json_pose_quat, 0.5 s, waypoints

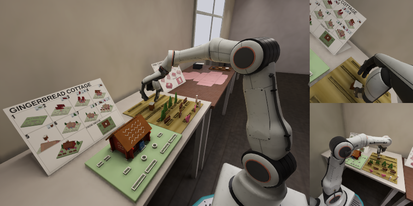R 677 -193 92, 3 2 -100, 98 19 4, 45, tips 21 33 176, 34 100 178, 9 100 177, -14 57 94, -30 56 84. Base. Camera 177 470 482, 51 -73 -46, -83 -56 -5
{"arm": {"position": [0.677, -0.193, 0.092], "rotation": [0.008, 0.636, 0.771, 0.017], "gripper": 0.045, "thumb": [0.021, 0.033, 0.176], "index": [0.034, 0.100, 0.178], "middle": [0.009, 0.100, 0.177], "ring": [-0.014, 0.057, 0.094], "little": [-0.030, 0.056, 0.084]}, "base": [0.000, 0.000, 0.000]}

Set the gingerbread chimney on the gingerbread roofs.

{"arm": {"position": [0.682, -0.208, 0.080], "rotation": [0.005, 0.634, 0.773, 0.011], "gripper": 0.046, "little": [-0.030, 0.055, 0.084]}}
